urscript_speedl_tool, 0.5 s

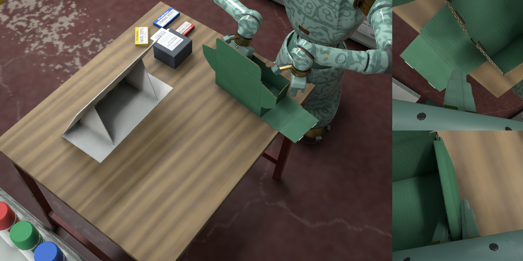R 141 1429 1232, -33 88 -34, -71 1 71, 11. L 359 1342 1046, 0 100 0, 15 0 99, 0. Base. Camera 1459, 0 84 55, 100 -1 0

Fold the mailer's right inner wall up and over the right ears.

speedl(in_tool([0.008, 0.175, 0.004, 0.07, 0.00, -0.13]), a=5) # right
rq_move(229) # right
speedl(in_tool([-0.028, 0.010, 0.061, 0.00, -0.01, -1.39]), a=5) # left
rq_move(255) # left
set_base([0.000, 0.000, 0.000])
